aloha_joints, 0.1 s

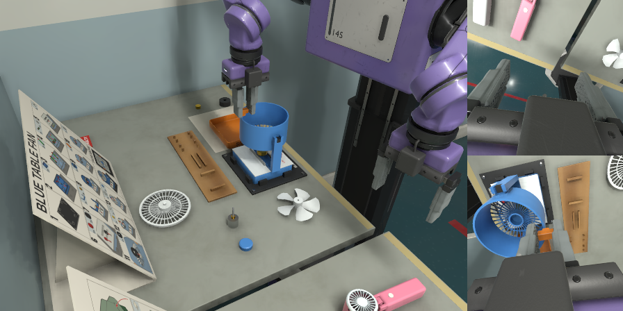R joints 124 26 58 110 -43 -78 16, 435 -66 207, 1 0 -100, 97 -22 1, 23. L joints 164 17 -9 123 -10 -46 16, 410 334 207, 0 0 -100, 0 -100 0, 94. Torso joints 784. Base. Camera 945 518 668, -50 -61 -61, -77 63 0
[2.856, 0.301, -0.156, 2.147, -0.172, -0.809, 0.274, 1.00, 2.162, 0.451, 1.004, 1.925, -0.753, -1.370, 0.274, 0.24, 0.784, 0.000, 0.000, 0.000]

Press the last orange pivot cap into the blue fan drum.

[2.857, 0.301, -0.157, 2.148, -0.172, -0.808, 0.273, 1.00, 2.178, 0.314, 1.059, 1.939, -0.720, -1.330, 0.392, 0.00, 0.784, 0.000, 0.000, 0.000]
